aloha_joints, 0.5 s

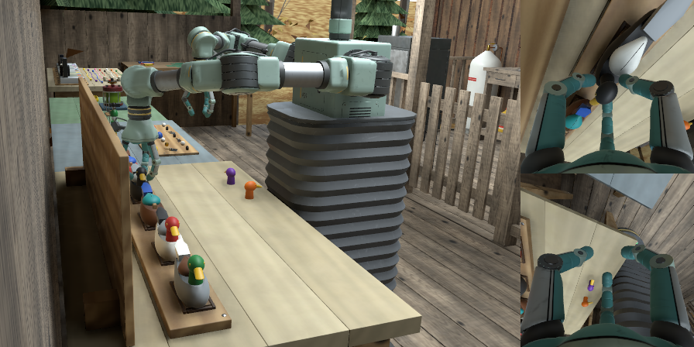R joints 111 77 -102 131 -119 114 23, 341 -362 183, 0 0 -100, -99 13 0, 47, tips 0 -31 147, 27 16 147, -27 16 147. L joints 93 6 -104 56 -108 95 -94, 613 33 94, 0 -1 -100, -41 -91 1, 40, tips 0 28 146, 24 -14 146, -25 -14 146. Torso joints 403. Base. Camera 830 1421 507, -36 -89 -28, -93 36 4
[1.617, 0.102, -1.821, 0.981, -1.890, 1.659, -1.641, 0.28, 0.000, 0.028, 0.146, 0.024, -0.014, 0.146, -0.025, -0.014, 0.146, 1.932, 1.342, -1.779, 2.280, -2.073, 1.988, 0.409, 0.33, 0.000, -0.031, 0.147, 0.027, 0.016, 0.147, -0.027, 0.016, 0.147, 0.403, 0.000, 0.000, 0.000]

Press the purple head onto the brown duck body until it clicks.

[1.694, 0.105, -1.819, 0.992, -1.863, 1.726, -1.670, 0.31, 0.000, 0.029, 0.146, 0.026, -0.015, 0.147, -0.026, -0.015, 0.147, 1.932, 1.342, -1.779, 2.281, -2.073, 1.988, 0.409, 0.33, 0.000, -0.032, 0.147, 0.027, 0.016, 0.147, -0.027, 0.016, 0.147, 0.403, 0.000, 0.000, 0.000]
